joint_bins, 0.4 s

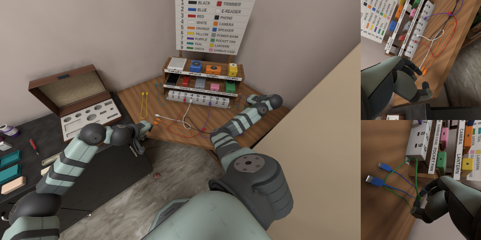R joints 42 22 -99 91 -4 86 73, 315 -719 888, -1 -56 -83, 100 -1 0, 5, tips 15 26 90, 15 50 92, 6 37 53, -9 36 47. L joints 66 12 117 95 66 33 -99, 482 -98 902, 18 -5 -98, -42 90 -12, 11, tips 14 -22 91, 14 -56 92, 6 -36 62, -9 -34 55. Torso joints 710. Base. Head -35 52. Camera 112 -40 1437, 51 -36 -78, -57 -82 0

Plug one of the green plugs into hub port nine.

128 127 129 132 128 131 127 0 128 128 128 128 128 128 128 128 128 128 128 128 128 130 129 132 129 129 130 38 128 128 128 128 128 128 128 128 128 128 128 128 128 129 127 128 128 128
